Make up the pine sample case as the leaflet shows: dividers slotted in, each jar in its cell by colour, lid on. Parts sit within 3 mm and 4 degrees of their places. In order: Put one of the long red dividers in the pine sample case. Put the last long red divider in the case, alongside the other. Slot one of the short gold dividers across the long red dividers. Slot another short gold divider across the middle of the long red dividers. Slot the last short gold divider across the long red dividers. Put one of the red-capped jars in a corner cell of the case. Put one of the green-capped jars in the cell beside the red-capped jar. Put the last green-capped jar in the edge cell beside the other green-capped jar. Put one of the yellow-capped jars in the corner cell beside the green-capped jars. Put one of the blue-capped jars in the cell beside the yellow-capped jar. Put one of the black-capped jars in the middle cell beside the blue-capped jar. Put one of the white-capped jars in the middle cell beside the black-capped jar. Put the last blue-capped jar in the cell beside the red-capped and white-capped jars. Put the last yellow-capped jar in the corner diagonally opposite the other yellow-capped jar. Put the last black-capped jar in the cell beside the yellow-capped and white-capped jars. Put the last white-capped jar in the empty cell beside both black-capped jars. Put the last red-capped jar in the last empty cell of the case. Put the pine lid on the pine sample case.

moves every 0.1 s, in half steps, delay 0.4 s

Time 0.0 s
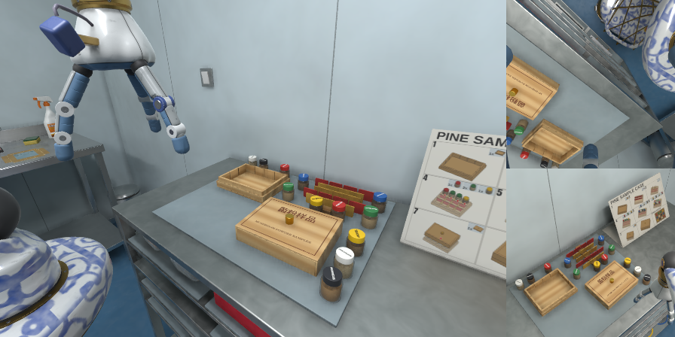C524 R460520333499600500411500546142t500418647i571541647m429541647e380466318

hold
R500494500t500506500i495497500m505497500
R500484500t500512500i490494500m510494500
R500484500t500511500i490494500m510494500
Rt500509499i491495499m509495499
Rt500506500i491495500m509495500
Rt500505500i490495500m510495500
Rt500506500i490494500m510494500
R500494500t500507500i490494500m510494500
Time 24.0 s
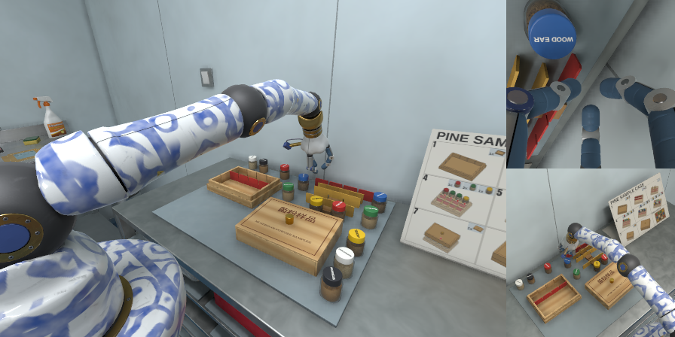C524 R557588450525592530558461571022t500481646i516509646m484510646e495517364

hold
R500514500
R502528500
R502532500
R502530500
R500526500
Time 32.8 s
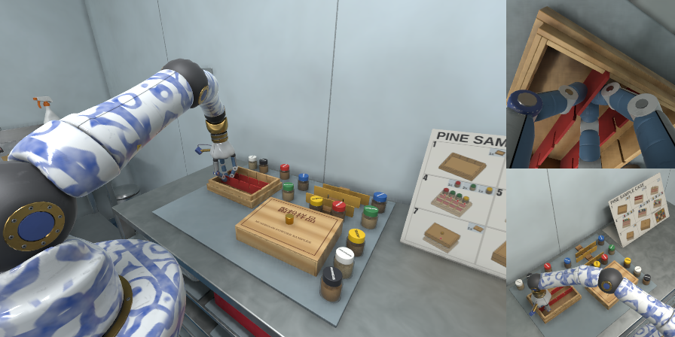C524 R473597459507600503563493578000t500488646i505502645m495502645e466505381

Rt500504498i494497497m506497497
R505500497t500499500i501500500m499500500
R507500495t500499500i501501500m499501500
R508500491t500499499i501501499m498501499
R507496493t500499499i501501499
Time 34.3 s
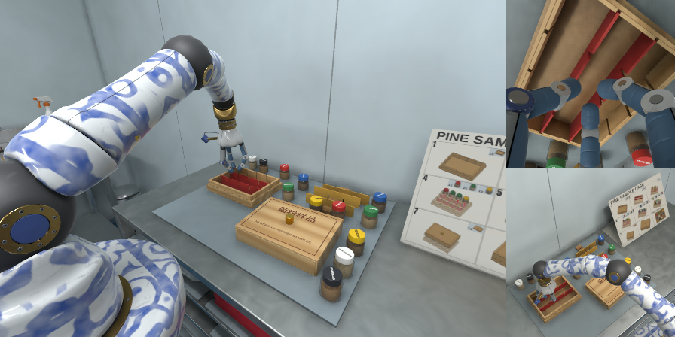C524 R486583451506600502563494578018t500482647i514508646m485508646e474494372

R593498449500500502500
R593498449497502504500
R591500448
R591500450e541516467
R591500448500500502500
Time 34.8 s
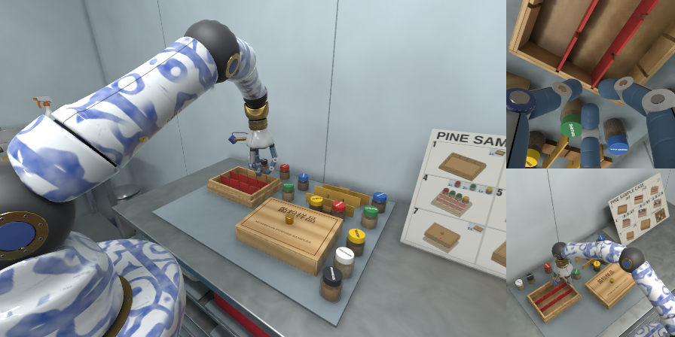C524 R511582437504600502563496578018t500482646i515509646m485508646e486492362

R593500449
R593502449500500502500
R591504450
R582520455
R566536462498500502500
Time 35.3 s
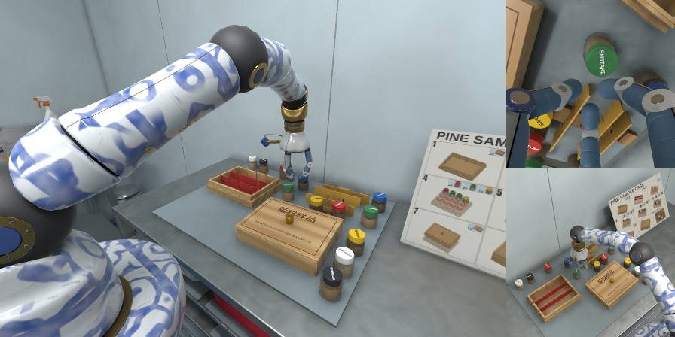C524 R536582423502600501563498577018t500482646i515509646m485508646e497497354

R541540477
R518536491
R504520499
R500506500
hold
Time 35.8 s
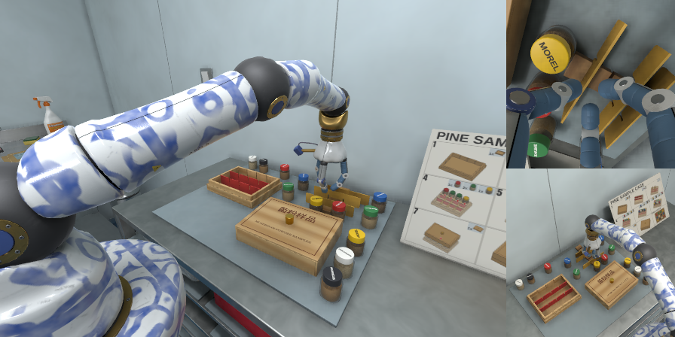C524 R556589412499600500563501578018t500482646i515509646m485508646e504509352

hold
R502510502t500502500i498499500m502500500
R501520504t500503499i496498498m504498498
R499522504t500502500i499499500m501499500
R500516502t500503499i496498498m504497498
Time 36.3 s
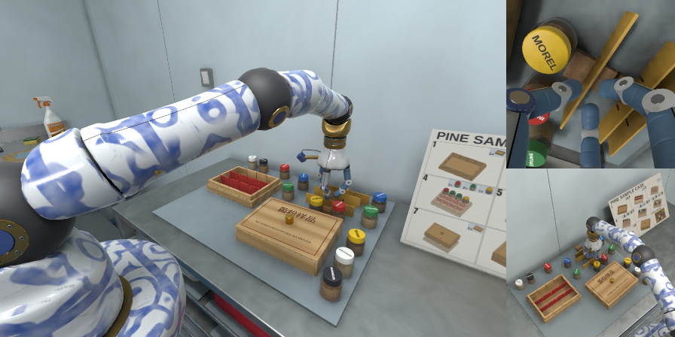C524 R556592412500600500563500578018t500482646i515509646m485508646e504510352

R500516500t500507497i491495496m509495496
R500514500t500501500i499500500m501500500
R500508500t500497501i504502502m496502502
Rt500496502i507503503m493503503
Ri504502502m496502502
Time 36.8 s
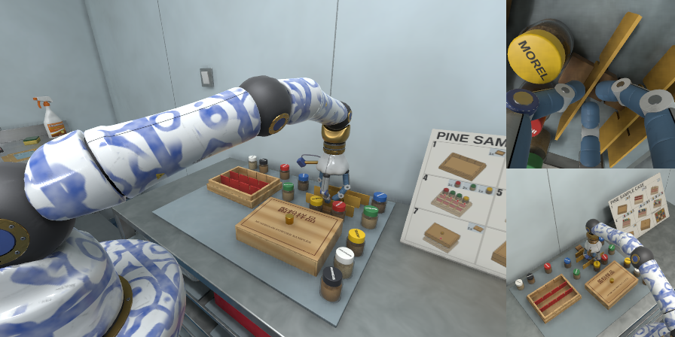C524 R556597412500600500563500577007t500487645i510506644m490505644e504514353

Rm499501501
Rt500503500i498499500m502499500
Rt500505500i496497500m505497500
Rt500505500i495497500
Rt500505500i495497500m505497500
R500500500t500501500i495497500m505497500
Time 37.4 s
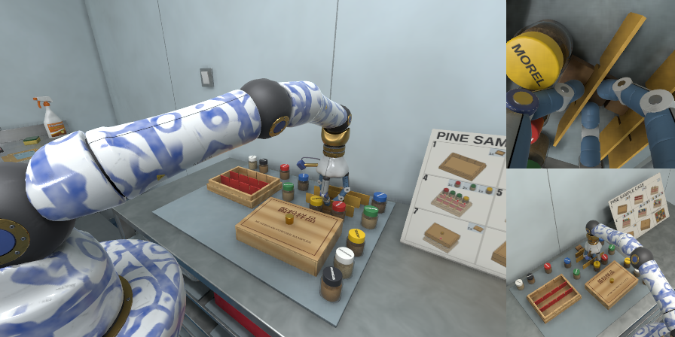C524 R556598412500600500563500578016t500484647i514508647m486508647e504514353

Ri499500499m506497499
Rt500505498i495497497m505497497
Rt500514493i487492491m512492491
Rt500520489i479487485m519487485
Rt500520488i478486483m521486483
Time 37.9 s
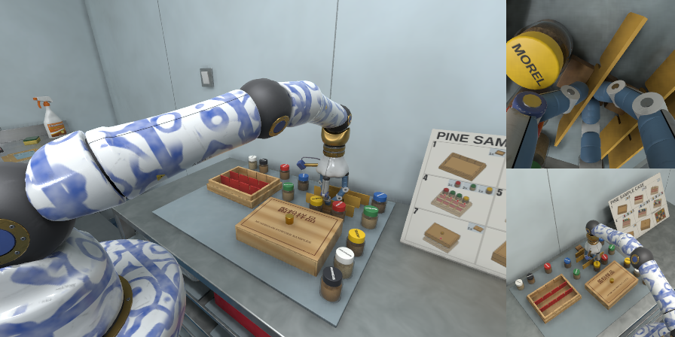C524 R556598412500600500563500578005t500489647i508505648m492505648e504514353

R500496500t500520488
R500480500i480486484
R500462500m520486483
R498450500
R498442500
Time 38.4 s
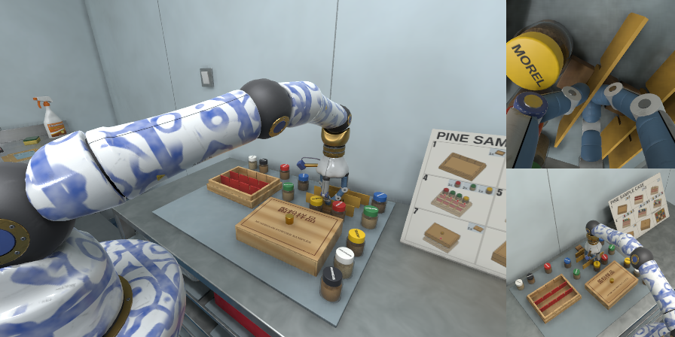C524 R556598412500600500563500578000t500491646i506504646m495504646e504514353

R491442504500492500500
R482446511500482500500
R461460523500472500500
R443476534500466500500i481485484m519485484e487470504
R436488539498464500500e486480508
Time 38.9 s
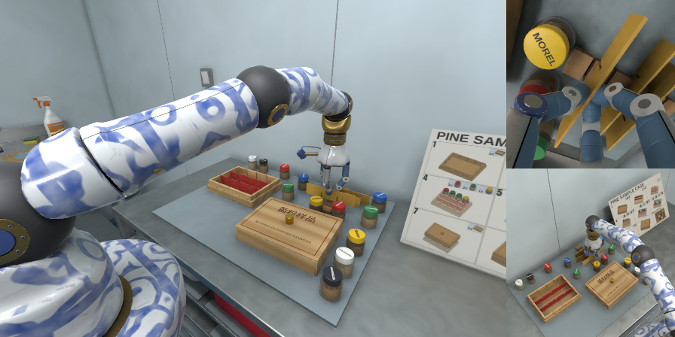C524 R556586413500600500563500578000t500491646i506504646m495504646e503507352

R435496541498464500500
R433500540500464502500
R431500542500462502500
R433498540500462500500
R433498542500464500500
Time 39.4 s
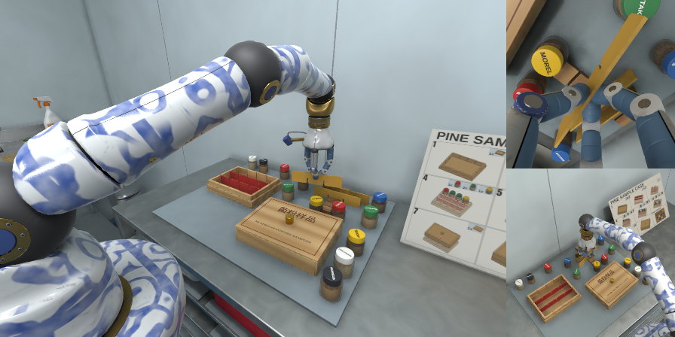C524 R543578421501600500538500593000t500491646i506504645m495504646e498500354

R435500541500464502500
R433502540500464502500
R433500540500464500500
R433498540500464500500i482485485m518484484
R433500542500464500500
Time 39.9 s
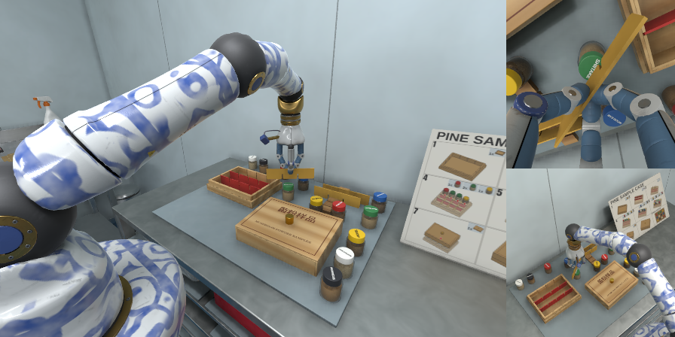C524 R525578432500600500503500600000t500491646i506504645m495504646e493498359

R433500542500464500500
R433498542500464500500i478487483m521487482
R433498540500464500500e474518532
R433500540500464500500
R435500541500464500500
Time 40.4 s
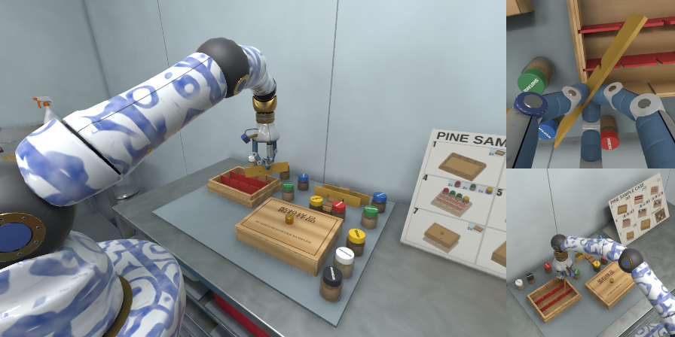C524 R506579443500600499469501595000t500491646i506504645m495504646e485499367

R435500541500464500500m521487483
R438502539500466500500
R454514528500472500500
R472524519500480500500
R488528508502490500500
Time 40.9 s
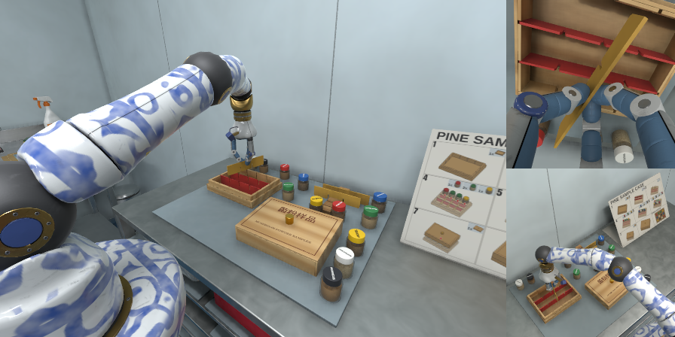C524 R488578455500600499438501579000t500491646i506504645m495504646e475505376

R495526503502496500500
R500516500
R500506500
hold
hold
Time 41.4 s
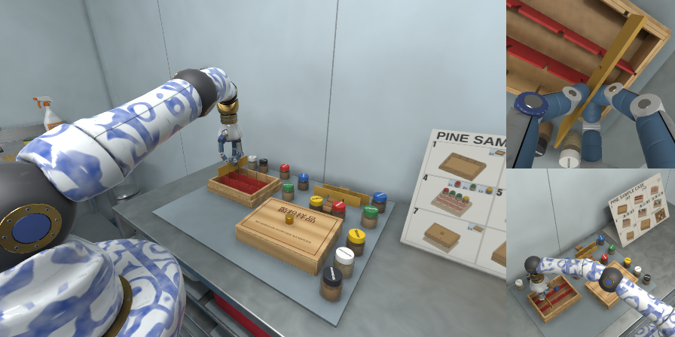C524 R479584460500600499424501565000t500491646i506504645m495504646e471510380

R498504500498500500500
R498508502496500497500
R500508502496502497500
R500508500
R500508498
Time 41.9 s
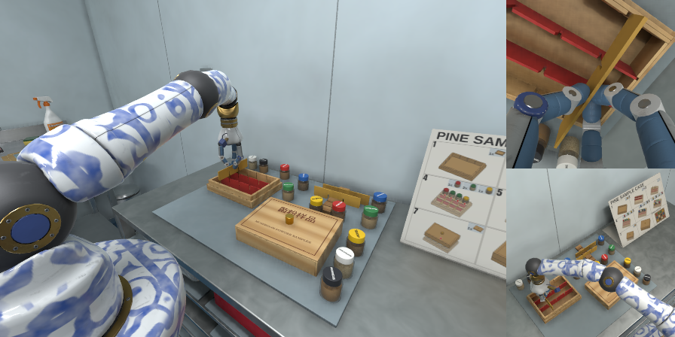C524 R479585460500600499424501565000t500491646i506504645m495504646e470511380

R500506500
R500504500
R500506500
R500508500
R500508500
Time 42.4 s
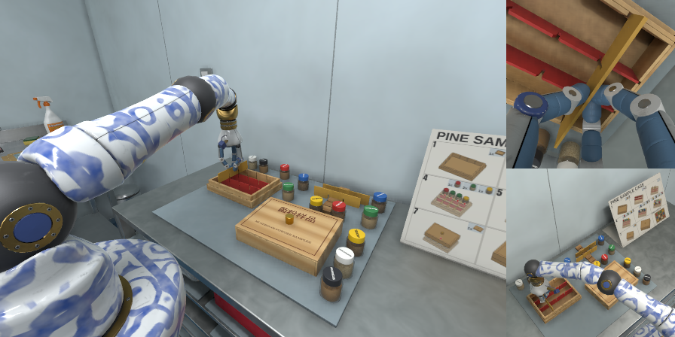C524 R479588460501600497425503566000t500491646i506504645m495504646e469513382

hold
hold
hold
R500510500
R500520500
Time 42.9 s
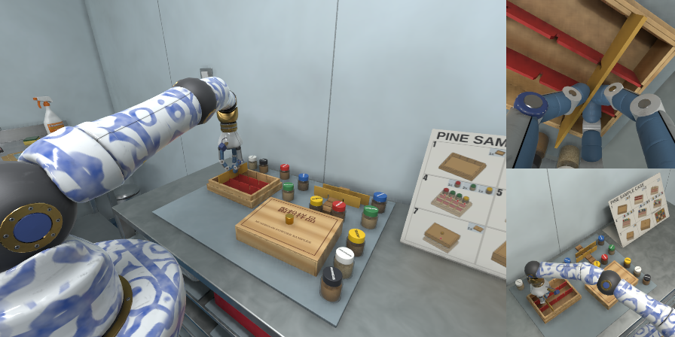C524 R479590460501600497424503565000t500491646i506504645m495504646e469514382

R500524500
R500524500
R500520500
R500512500
R500506500
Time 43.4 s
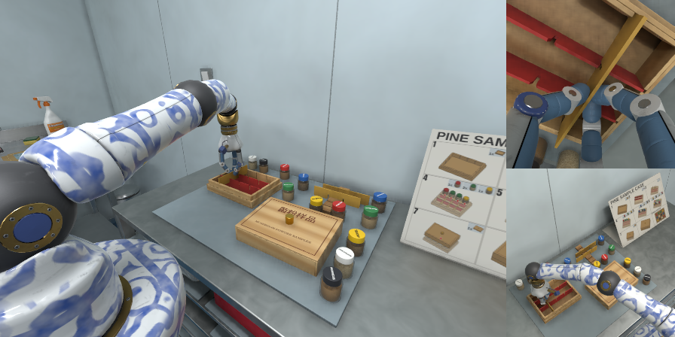C524 R479593460501600497424503565000t500491646i506504645m495504646e469515382

hold
hold
Rt500515492i483490488m516489488
Rt500505498i494496497m506496497
Rt500499500i501500500m499500500
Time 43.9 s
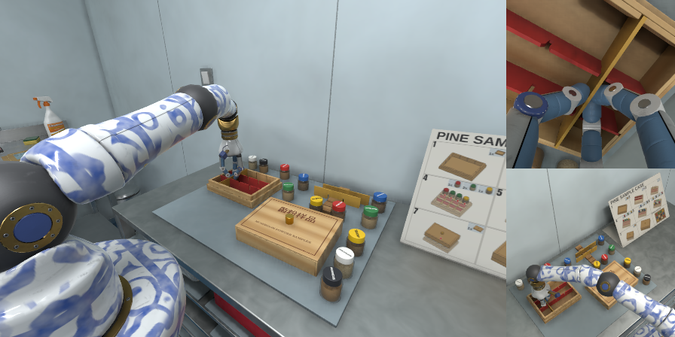C524 R479596460501600497424503565000t500491646i506504645m495504646e469517382

Rt500499500i501501500m499501500
Rt500499499i501501499m499501499
Rt500499499i502501499m498501499
Rt500495499i505502500m493503500
Rt500493500i506503501m490504501
Rt500496500i507503502m489504502
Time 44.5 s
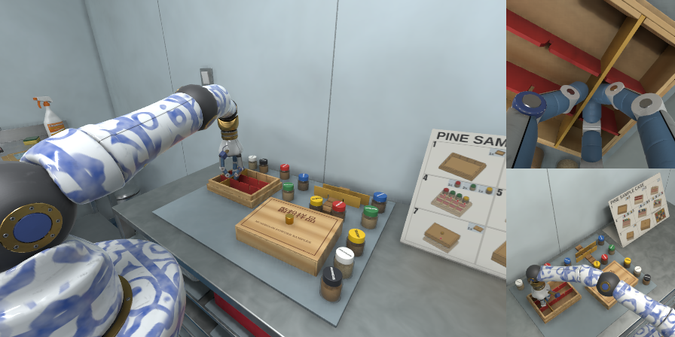C524 R479596460501600497424503565003t500488647i508506646m494505646e469517382

Ri508503502m488504503
R500500500i508503502m488504503
R500486500i509503502m487504504
R502468498500504500500i509503503m487503504
R516452493502514498500i504501501m490502503
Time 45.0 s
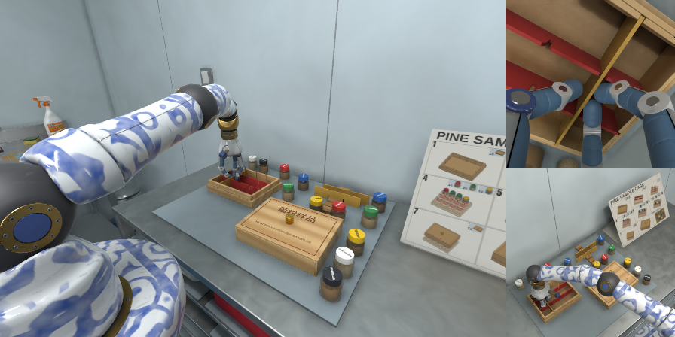C524 R479596460501600497424503565012t500482646i510507645m491507644e469517382

R532446484503526496500i498499500m499500501
R552454475505534497500m506498499e536462472
R566470472504536499500m507498499
R575484468504536499500
R575494468504536499500
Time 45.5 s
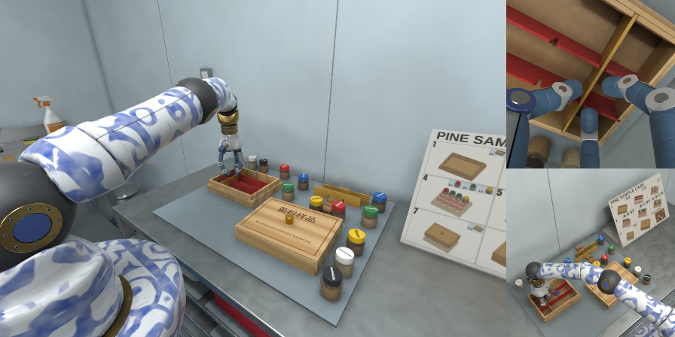C524 R481588459502600499430503571026t500483646i519510647m477511648e472509379

R578498466506536499500i499500500
R578500466506536499500m501500500
R578500466506536499500
R577500468506536499500
R577498468506536499500
